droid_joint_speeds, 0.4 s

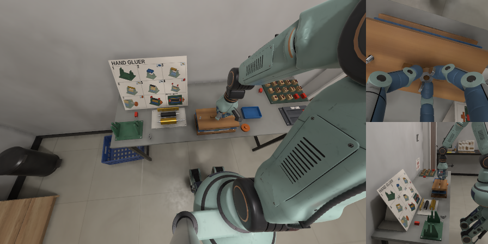R joints 4 8 131 2 32 -80, 330 -19 143, 0 1 -100, 25 97 1, 14, tips 0 -15 147, 12 8 146, -13 8 147. Torso joints 256. Base. Camera 36 204 703, 44 -4 -90, -9 -100 0

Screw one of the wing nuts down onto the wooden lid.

[0.53, 0.16, -0.26, 0.13, 0.12, -0.06, 1.00, 0.000, 0.000, 0.000, 0.003, -0.002, 0.000, 0.000, 0.000, 0.000, 0.000, 0.000, 0.000, 0.000]
